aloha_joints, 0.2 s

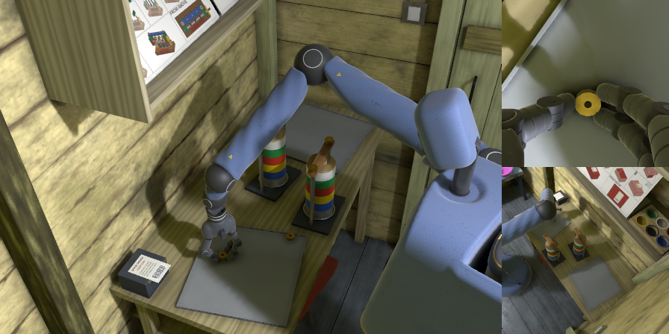R joints 111 -5 -125 95 -51 18 -58, 692 196 29, 0 1 -100, -38 -92 -1, 20, tips 0 -22 176, 15 21 177, -15 21 178. Torso joints 637. Base. Camera -272 932 1432, 56 -52 -65, -71 -70 -5
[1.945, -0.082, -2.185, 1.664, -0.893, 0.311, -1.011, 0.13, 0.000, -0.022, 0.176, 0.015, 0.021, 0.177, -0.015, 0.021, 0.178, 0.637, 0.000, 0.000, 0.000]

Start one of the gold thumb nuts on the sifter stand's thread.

[1.946, -0.081, -2.184, 1.667, -0.893, 0.308, -1.010, 0.03, 0.000, -0.015, 0.174, 0.015, 0.017, 0.176, -0.015, 0.016, 0.176, 0.637, 0.000, 0.000, 0.000]
